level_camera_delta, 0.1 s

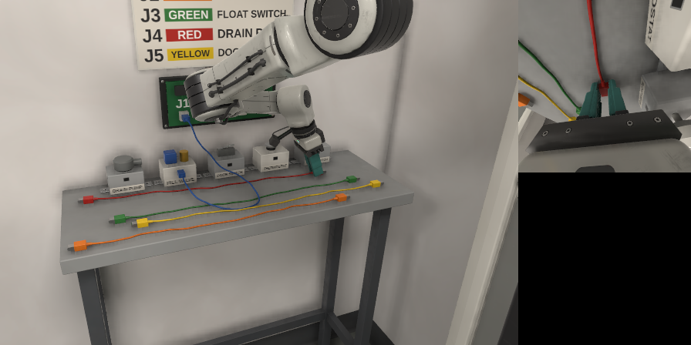R 172 505 1126, 32 94 11, -31 0 95, 17. Base. Camera 1371, 1 42 91, 100 -2 0

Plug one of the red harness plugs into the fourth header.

R500495500500499500483 B500500500
